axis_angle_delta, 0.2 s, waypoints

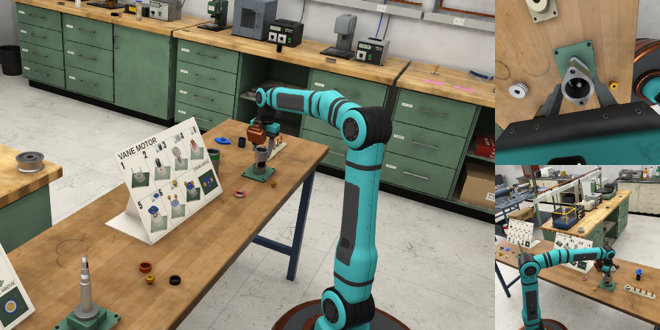R 461 -499 108, 0 1 -100, -97 26 0, 56. Camera 267 1308 924, 12 -89 -44, -98 -18 11

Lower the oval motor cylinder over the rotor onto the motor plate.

position: 0.0 0.0 -2.9; rotation: 0.68 -0.70 0.24 0.1; gripper: 4.5
